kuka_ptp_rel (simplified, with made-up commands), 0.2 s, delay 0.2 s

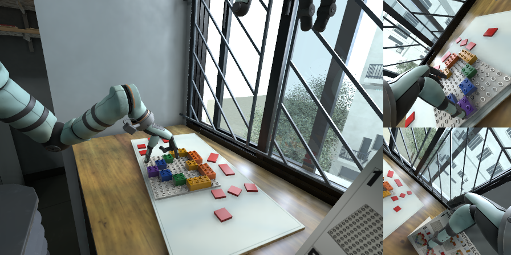R joints 128 79 -79 118 -119 102 -143, 470 -170 403, 0 0 -100, 100 0 0, 81, tips 13 -10 103, 18 89 104, 3 90 105. L joints 30 32 -19 125 59 -116 73, 481 180 72, 0 1 -100, -99 11 0, 57, tips 13 7 104, 15 -86 105, 5 -38 70. Torso joints 188. Camera 296 -316 356, 47 82 -33, 88 -48 5

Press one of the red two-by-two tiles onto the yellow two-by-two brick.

L: PTP_REL {A1 -0.23, A2 0.28, A3 0.25, A4 0.05, A5 0.09, A6 0.32, A7 -0.31}
L: GRIP(57.4)
L: SET_thumb({thumb_x -0.1, thumb_y -3.6, thumb_z 0.7})
L: SET_index({index_x -0.8, index_y 4.2, index_z 0.4})
L: SET_middle({middle_x 0.1, middle_y 0.0, middle_z -1.4})
